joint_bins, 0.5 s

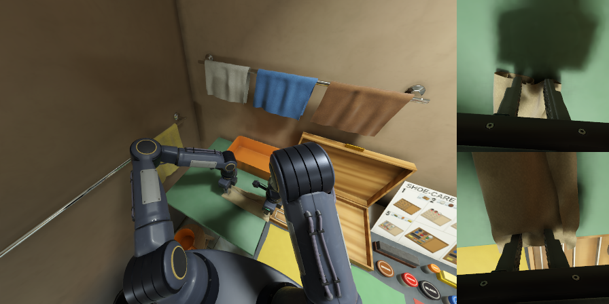R joints -49 58 -42 111 33 31 -84, 412 -79 20, 0 1 -100, 97 -26 0, 28. L joints 28 64 52 100 -78 69 -45, 472 136 20, -1 0 -100, 97 -26 -1, 28. Torso joints 580. Base. Head 15 45. Camera 52 22 736, 68 18 -71, 26 -97 0

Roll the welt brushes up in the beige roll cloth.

131 131 131 127 129 125 127 65 129 132 128 127 124 128 128 57 127 128 128 128 128 128
